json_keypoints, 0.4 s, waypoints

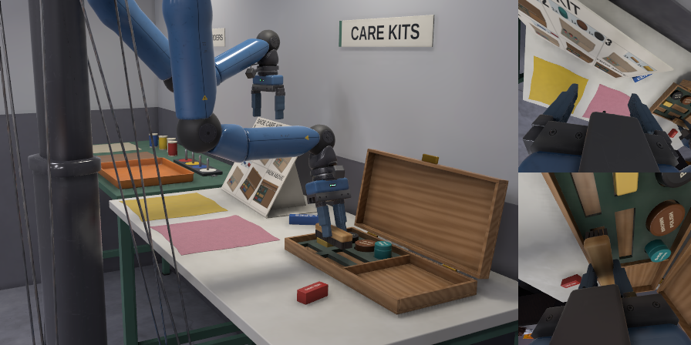R 378 -362 90, -10 -33 -94, 96 -28 -1, 31. L 623 138 312, 0 0 -100, 0 -100 0, 94. Base. Camera -696 -1292 525, 65 73 -20, 74 -67 0
{"right": {"points": [390.3, -322.7, 202.9, 353.7, -355.1, 90.3, 402.9, -369.1, 90.0]}, "left": {"points": [623.3, 137.6, 431.7, 623.3, 80.6, 311.7, 623.3, 194.6, 311.8]}, "base": [0.0, 0.0, 0.000]}

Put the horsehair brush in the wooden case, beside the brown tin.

{"right": {"points": [438.2, -336.7, 174.9, 404.3, -370.4, 62.3, 450.1, -382.5, 62.0]}, "left": {"points": [623.2, 137.6, 431.7, 623.2, 80.7, 311.7, 623.2, 194.7, 311.7]}, "base": [0.1, 0.1, 0.000]}
